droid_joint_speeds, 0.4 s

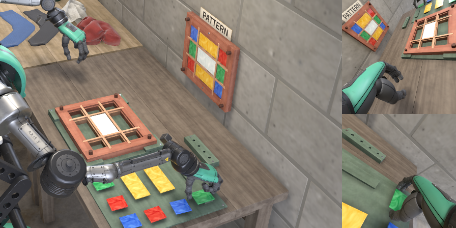R joints 34 57 -35 78 54 -46 13, 572 -429 20, 2 0 -100, 100 -3 2, 61, tips 15 9 125, 24 84 126, 6 86 125, -10 40 66, -22 39 59. L joints 24 80 -29 108 95 -51 -30, 453 323 116, 0 0 -100, -70 71 0, 26, tips 15 -26 125, 24 -67 126, 7 -67 125, -10 -40 66, -22 -39 59. Torso joints 289. Base. Camera -173 -1449 1159, 43 71 -57, 88 -48 7

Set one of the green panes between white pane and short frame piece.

[0.00, -0.01, 0.00, -0.01, -0.01, 0.00, 0.00, 0.50, 0.000, 0.007, -0.001, 0.000, -0.010, -0.001, 0.000, -0.011, -0.001, 0.000, 0.000, 0.000, 0.000, 0.000, 0.000, 0.00, 0.00, 0.00, 0.00, 0.00, 0.00, 0.00, 0.73, 0.000, 0.000, 0.000, 0.000, 0.000, 0.000, 0.000, 0.000, 0.000, 0.000, 0.000, 0.000, 0.000, 0.000, 0.000, 0.000, 0.000, 0.000, 0.000]
